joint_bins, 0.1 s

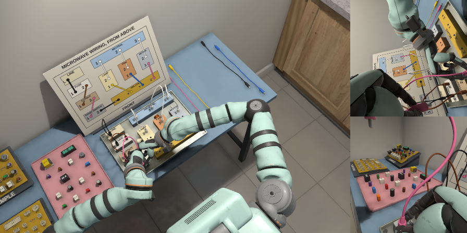R joints 83 54 -79 102 111 -30 40, 487 5 100, -36 54 -76, 82 57 2, 1, tips 14 29 104, 14 49 105, 6 38 52. L joints 88 46 -50 130 88 -122 66, 464 55 254, 56 35 -75, -58 81 -5, 2, tips 13 -28 104, 13 -48 105, 6 -38 53. Torso joints 233. Base. Camera 12 100 1289, 42 -23 -88, -58 -81 -6

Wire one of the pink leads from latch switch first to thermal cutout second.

126 124 132 118 135 122 119 1 128 128 128 128 128 128 128 128 128 120 124 124 124 114 134 121 0 128 128 128 128 128 128 128 128 128 128 128 128 128
